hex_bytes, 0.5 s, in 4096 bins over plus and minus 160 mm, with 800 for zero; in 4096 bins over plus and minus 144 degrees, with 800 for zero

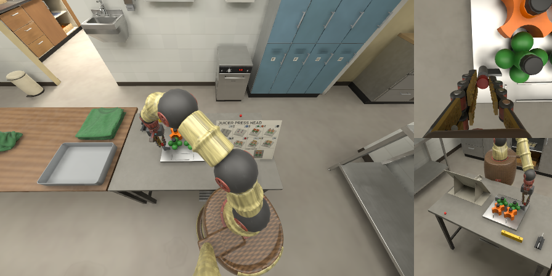R -309 824 495, 0 100 0, 100 0 5, 20. Base. Camera 1738, 0 84 55, 100 0 0

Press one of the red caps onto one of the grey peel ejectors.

7F97F58BA800800800E9F800800800
